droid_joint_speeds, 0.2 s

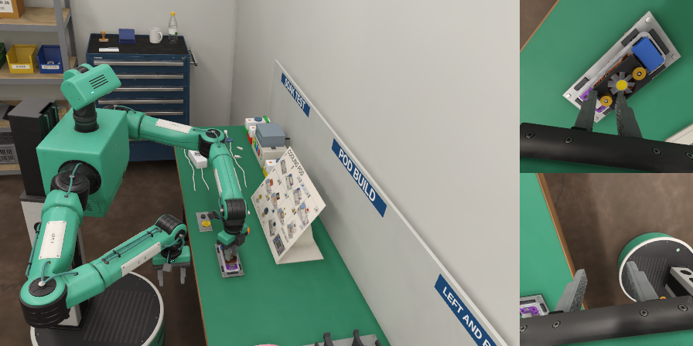R joints 76 80 -78 133 87 -90 -51, 402 -362 112, 1 0 -100, -97 -24 -1, 55. L joints 87 -6 -97 69 -91 83 -144, 581 -165 54, 0 1 -100, 63 77 1, 26. Torso joints 577. Base. Camera 587 -1340 1167, 5 84 -54, 100 1 10

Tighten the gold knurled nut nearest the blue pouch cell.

[0.00, 0.00, 0.00, 0.00, 0.00, 0.00, 0.00, 0.50, 0.03, 0.03, 0.03, 0.05, 0.00, 0.01, 2.10, 0.77, 0.000, 0.000, 0.000, 0.00]
